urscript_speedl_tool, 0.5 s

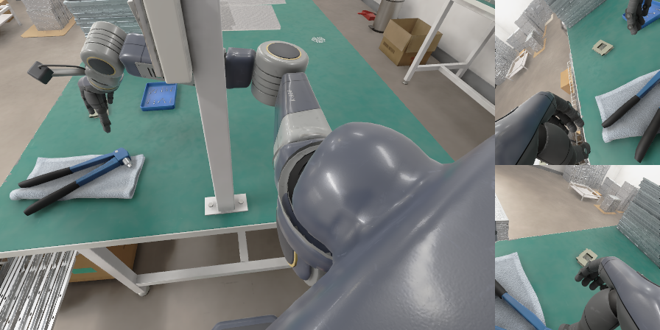R -366 388 481, -19 98 -9, -65 -6 76, 69, tips 15 5 124, 21 88 125, 4 89 125, -13 89 122, -27 90 108. L -550 370 304, 0 100 -1, 32 -1 -95, 24, tips 15 -27 124, 21 -66 125, 4 -66 125, -12 -67 122, -28 -69 110. Camera 506, 0 76 65, 100 0 0

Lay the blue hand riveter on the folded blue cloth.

speedl(in_tool([0.002, 0.001, 0.002, 0.00, 0.00, 0.00]), a=5) # right
rq_move(73) # right
set_thumb([0.000, 0.000, 0.000]) # right
set_index([0.000, 0.000, 0.000]) # right
set_middle([0.000, 0.000, 0.000]) # right
set_ring([0.000, 0.000, 0.000]) # right
set_little([0.000, 0.000, 0.000]) # right
speedl(in_tool([0.000, 0.000, 0.000, 0.00, 0.00, 0.00]), a=5) # left
rq_move(192) # left
set_thumb([0.000, 0.000, 0.000]) # left
set_index([0.000, 0.000, 0.000]) # left
set_middle([0.000, 0.000, 0.000]) # left
set_ring([0.000, 0.000, 0.000]) # left
set_little([0.000, 0.000, 0.000]) # left
